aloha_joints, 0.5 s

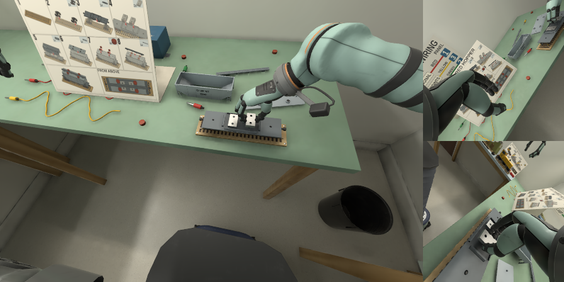R joints 90 53 -59 107 120 -72 -1, 491 -18 864, 0 2 -100, -2 100 2, 19, tips 12 22 104, 18 53 105, 4 53 105. L joints 1 83 68 117 146 -127 57, 376 434 1043, 0 0 -100, -97 25 0, 29, tips 13 -18 105, 17 -60 105, 4 -60 106. Torso joints 117. Base. Camera 228 17 1199, 47 14 -87, 18 -98 -6
[0.013, 1.457, 1.189, 2.034, 2.552, -2.215, 0.987, 0.35, 0.013, -0.018, 0.105, 0.017, -0.060, 0.105, 0.004, -0.060, 0.106, 1.572, 0.932, -1.038, 1.876, 2.099, -1.263, -0.019, 0.23, 0.012, 0.022, 0.104, 0.018, 0.053, 0.105, 0.004, 0.053, 0.105, 0.117, 0.000, 0.000, 0.000]

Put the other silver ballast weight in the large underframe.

[0.013, 1.456, 1.190, 2.034, 2.552, -2.215, 0.987, 0.36, 0.013, -0.018, 0.105, 0.017, -0.059, 0.105, 0.004, -0.059, 0.105, 1.553, 0.925, -1.043, 1.877, 2.074, -1.250, -0.029, 0.05, 0.014, 0.038, 0.099, 0.017, 0.045, 0.102, 0.004, 0.046, 0.103, 0.117, 0.000, 0.000, 0.000]
